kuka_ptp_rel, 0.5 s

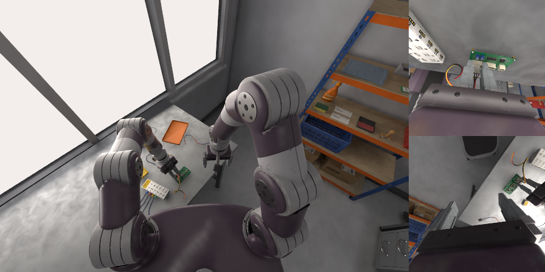R joints -21 22 9 128 0 21 21, 340 -82 1071, 0 0 -100, 0 100 0, 94. L joints 4 64 28 73 -148 -43 14, 385 131 856, -35 -39 -85, 73 -68 1, 20. Torso joints 845. Base. Camera 16 -5 1713, 60 -4 -80, -7 -100 0

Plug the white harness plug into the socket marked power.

R: PTP_REL {A1 0.02, A2 0.12, A3 -0.05, A4 -0.17, A5 0.01, A6 0.14, A7 -0.03}
L: PTP_REL {A1 0.02, A2 2.22, A3 -0.39, A4 -1.72, A5 0.03, A6 0.05, A7 -0.07}
L: GRIP(0.0)
